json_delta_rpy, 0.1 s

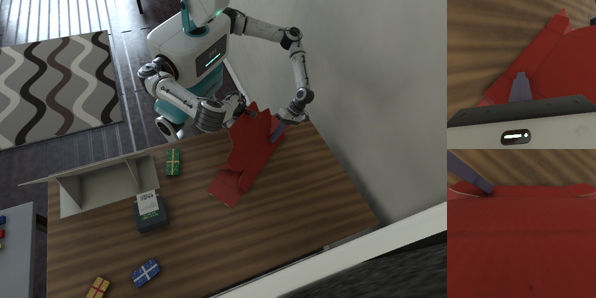R 391 -55 44, 37 -5 -93, -14 -99 0, 110. L 491 33 55, -14 -52 -84, -51 -69 51, 0. Base. Camera 653 -671 1042, -28 44 -85, 81 58 3

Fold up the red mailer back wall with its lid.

{"right": {"position": {"x": -4.1, "y": 1.1, "z": 4.7}, "rotation": {"roll": 0.2, "pitch": 1.6, "yaw": 1.0}}, "left": {"position": {"x": 4.7, "y": 1.4, "z": 4.0}, "rotation": {"roll": -0.6, "pitch": 2.6, "yaw": 2.9}}}
